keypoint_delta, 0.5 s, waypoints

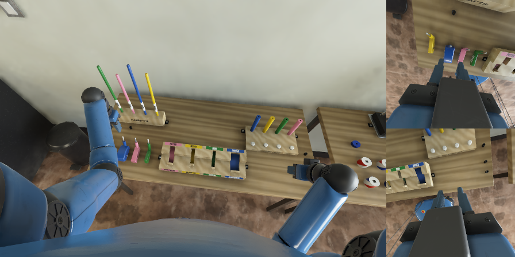R 387 690 237, 4 91 41, 99 0 -11, 34. L -371 767 470, 0 100 0, 99 0 -11, 34. Base. Camera 966, 0 85 52, 100 0 0

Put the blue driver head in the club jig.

R500588500 L499602501501499501501499501 B500500500
